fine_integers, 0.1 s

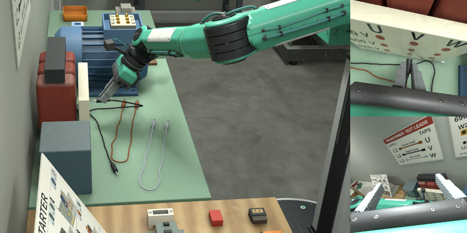R 506 -177 544, 83 51 -22, 44 -85 -31, 110. L 702 -59 91, 60 -4 -80, -7 -100 -1, 11. Camera 876 1427 871, -22 -84 -49, -97 22 5
50634,-17743,54415,-21023,-2439,-15274,11000,70246,-5855,9091,29641,-1092,9811,1120

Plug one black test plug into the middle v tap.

50644,-17697,54435,-21024,-2453,-15283,11000,70840,-5912,9106,29625,-1088,9822,7
